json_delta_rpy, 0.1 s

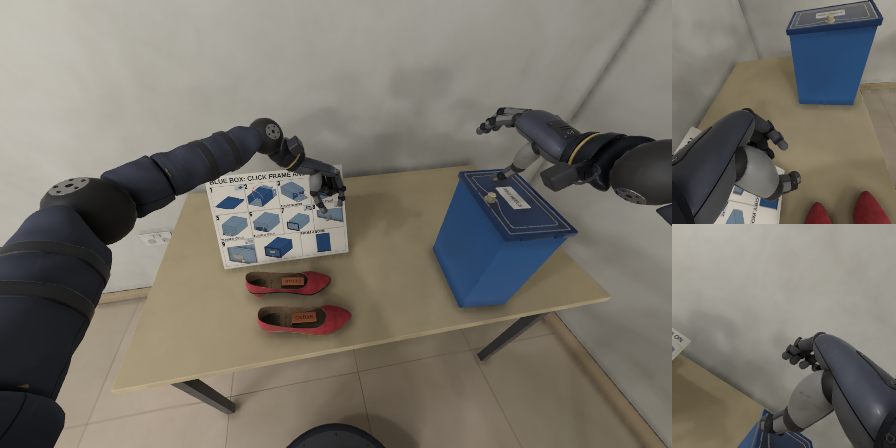R 568 -299 453, 62 17 -77, 74 20 64, 80, tips 15 -1 124, 20 94 125, 4 95 126, -13 95 122, -27 93 108. L 613 10 282, -35 -22 -91, -56 83 1, 19, tips 15 -23 125, 15 -70 125, 6 -44 75, -10 -40 67, -22 -39 60. Base. Head 0 45. Camera 132 0 696, 71 0 -71, 0 -100 0

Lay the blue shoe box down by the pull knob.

{"left": {"position": {"x": 2.5, "y": -4.3, "z": 5.5}, "rotation": {"roll": -0.4, "pitch": 0.8, "yaw": 3.6}, "grip": 0.20}}
